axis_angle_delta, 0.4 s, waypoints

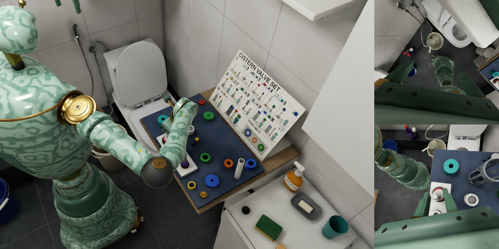R 292 -386 129, 8 47 -88, 99 -17 0, 31. L 478 246 392, 0 0 -100, 0 -100 0, 110. Base. Camera -319 -826 1115, 53 30 -79, 50 -87 1

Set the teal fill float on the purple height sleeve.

right position: 1.5 1.6 3.3; rotation: -0.46 0.12 -0.88 12.2; gripper: 4.2
left position: 0.0 0.0 0.0
base: 0.0 0.0 0.0
